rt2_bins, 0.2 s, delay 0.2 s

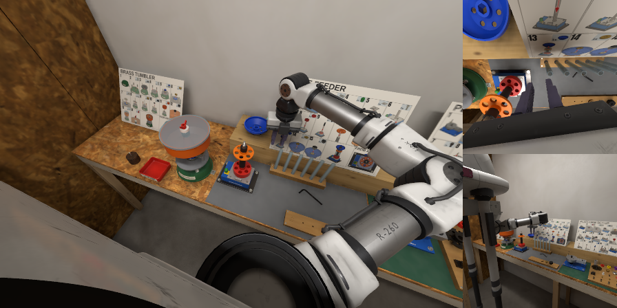R 731 32 203, 0 0 -100, 23 -97 0, 25. Base. Camera 241 29 670, 60 24 -77, 37 -93 0

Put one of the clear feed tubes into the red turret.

0 129 127 127 128 128 128 198 128 128 128
